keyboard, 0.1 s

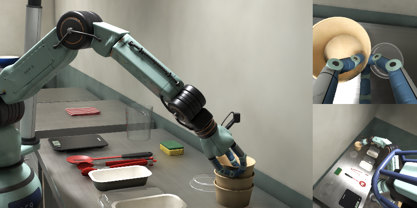R 233 413 1148, 60 77 23, 5 25 -97, 1, tips 0 -9 147, 6 5 146, -7 5 146. Camera 532, 0 20 98, 100 -2 0

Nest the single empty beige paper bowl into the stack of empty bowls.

> f1 x1
